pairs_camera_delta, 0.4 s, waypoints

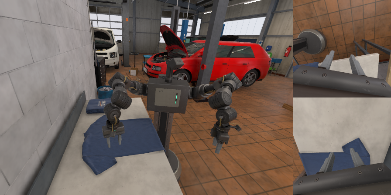R -184 263 779, -4 91 41, -91 14 -40, 49. L 388 278 763, -4 91 40, -21 39 -90, 49. Base. Camera 805, 4 -91 -40

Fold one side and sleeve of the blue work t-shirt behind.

R: position x=-30 y=+24 z=-2 rotation rx=-1.1 ry=+21.0 rz=+9.7 | L: position x=-54 y=+1 z=+28 rotation rx=-1.2 ry=+26.4 rz=+11.8 | base forward=+0 left=+0 turn_left=+0.0
